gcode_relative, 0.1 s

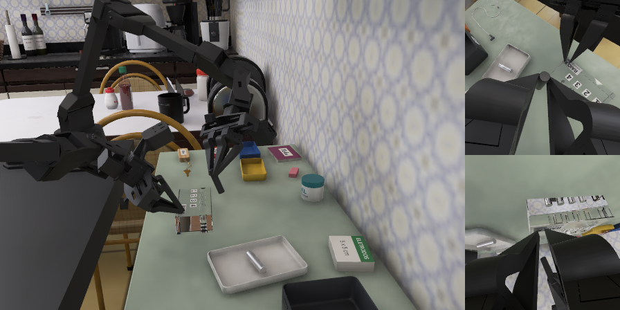R 334 112 55, 69 21 -69, -29 96 0, 9. L 408 132 116, -32 -59 -74, -54 75 -37, 12. Camera 385 -548 410, 8 93 -36, 99 -10 -3

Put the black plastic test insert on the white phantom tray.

T2 G91 G1 X7.1 Y-9.9 Z-0.9 A-1.8 B-7.8 C-5.6 S1.9
